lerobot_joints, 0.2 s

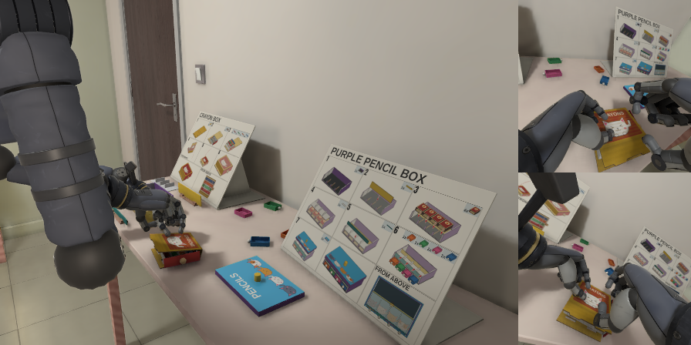R joints 2 14 -62 107 -47 -84 88, 398 -34 96, 36 1 -93, 87 -38 33, 17, tips 17 24 106, 17 69 108, 6 43 74, -10 40 66, -21 39 60. L joints 12 20 -38 80 78 -40 -6, 441 -15 54, -31 -70 -65, -91 41 0, 10, tips 15 -29 124, 15 -65 125, 7 -43 74, -10 -40 66, -21 -39 60. Torso joints 814. Base. Camera -131 -782 506, 74 60 -29, 63 -77 0
{"right_j1.pos": 1.8, "right_j2.pos": 13.6, "right_j3.pos": -61.6, "right_j4.pos": 107.1, "right_j5.pos": -47.4, "right_j6.pos": -83.8, "right_j7.pos": 88.4, "right_grip.pos": 17, "right_thumb_x.pos": 17.0, "right_thumb_y.pos": 24.3, "right_thumb_z.pos": 106.4, "right_index_x.pos": 17.0, "right_index_y.pos": 69.0, "right_index_z.pos": 107.6, "right_middle_x.pos": 6.3, "right_middle_y.pos": 43.2, "right_middle_z.pos": 74.0, "right_ring_x.pos": -9.7, "right_ring_y.pos": 40.0, "right_ring_z.pos": 65.8, "right_little_x.pos": -21.5, "right_little_y.pos": 38.8, "right_little_z.pos": 59.8, "left_j1.pos": 12.2, "left_j2.pos": 19.6, "left_j3.pos": -38.4, "left_j4.pos": 79.8, "left_j5.pos": 78.1, "left_j6.pos": -40.0, "left_j7.pos": -6.1, "left_grip.pos": 10, "left_thumb_x.pos": 14.8, "left_thumb_y.pos": -29.4, "left_thumb_z.pos": 124.3, "left_index_x.pos": 15.0, "left_index_y.pos": -64.6, "left_index_z.pos": 125.4, "left_middle_x.pos": 6.7, "left_middle_y.pos": -43.5, "left_middle_z.pos": 73.9, "left_ring_x.pos": -9.8, "left_ring_y.pos": -40.2, "left_ring_z.pos": 65.7, "left_little_x.pos": -21.2, "left_little_y.pos": -39.1, "left_little_z.pos": 59.6, "t1.pos": 813.6, "forward.pos": 0.0, "left.pos": 0.0, "turn_left.pos": 0.0}

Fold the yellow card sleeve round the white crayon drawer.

{"right_j1.pos": 2.4, "right_j2.pos": 14.8, "right_j3.pos": -55.8, "right_j4.pos": 109.8, "right_j5.pos": -34.7, "right_j6.pos": -81.6, "right_j7.pos": 85.3, "right_grip.pos": 18, "right_thumb_x.pos": 16.9, "right_thumb_y.pos": 24.2, "right_thumb_z.pos": 106.4, "right_index_x.pos": 17.7, "right_index_y.pos": 69.2, "right_index_z.pos": 107.6, "right_middle_x.pos": 6.3, "right_middle_y.pos": 43.2, "right_middle_z.pos": 74.1, "right_ring_x.pos": -9.8, "right_ring_y.pos": 40.0, "right_ring_z.pos": 65.4, "right_little_x.pos": -21.3, "right_little_y.pos": 38.7, "right_little_z.pos": 59.9, "left_j1.pos": 11.4, "left_j2.pos": 19.6, "left_j3.pos": -38.1, "left_j4.pos": 79.3, "left_j5.pos": 79.4, "left_j6.pos": -39.8, "left_j7.pos": -8.1, "left_grip.pos": 11, "left_thumb_x.pos": 14.1, "left_thumb_y.pos": -28.5, "left_thumb_z.pos": 124.7, "left_index_x.pos": 14.4, "left_index_y.pos": -64.3, "left_index_z.pos": 125.3, "left_middle_x.pos": 6.6, "left_middle_y.pos": -43.5, "left_middle_z.pos": 74.0, "left_ring_x.pos": -9.9, "left_ring_y.pos": -40.3, "left_ring_z.pos": 65.7, "left_little_x.pos": -20.9, "left_little_y.pos": -39.1, "left_little_z.pos": 59.7, "t1.pos": 813.6, "forward.pos": -0.2, "left.pos": 0.0, "turn_left.pos": 0.0}
